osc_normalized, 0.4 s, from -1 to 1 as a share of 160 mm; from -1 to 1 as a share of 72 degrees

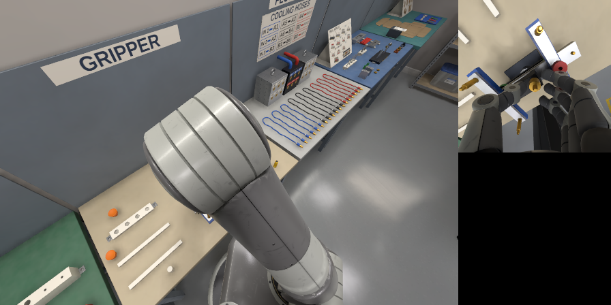R 363 291 996, 1 -5 -100, 27 -96 6, 33, tips 0 -27 175, 30 21 176, 0 29 179, -30 21 176. Base. Camera 13 169 1725, 59 10 -80, 17 -99 0

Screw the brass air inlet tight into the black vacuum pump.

[-0.010, -0.007, -0.001, -0.001, -0.002, 0.700, 0.51, 0.000, 0.000, 0.000, 0.000, 0.008, 0.003, 0.000, 0.000, 0.000, 0.000, 0.014, 0.003, 0.000, 0.000, 0.000]
